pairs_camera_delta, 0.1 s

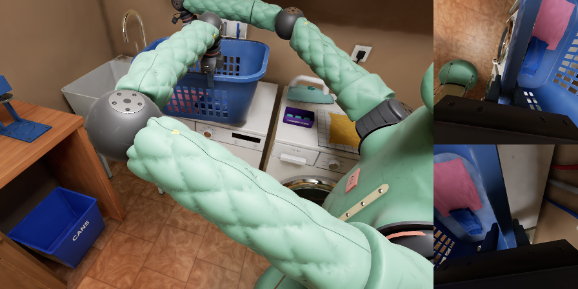R -95 -522 1158, 33 64 69, 22 -77 60, 31. L -19 -247 876, 2 60 80, 23 -78 58, 21. Camera 1549, 3 -74 -68

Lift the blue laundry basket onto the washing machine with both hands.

R: position x=+35 y=-32 z=+46 rotation rx=+5.0 ry=+0.0 rz=+0.4 grip=-9 | L: position x=+34 y=-33 z=+36 rotation rx=+1.4 ry=-1.0 rz=+0.3 grip=-21
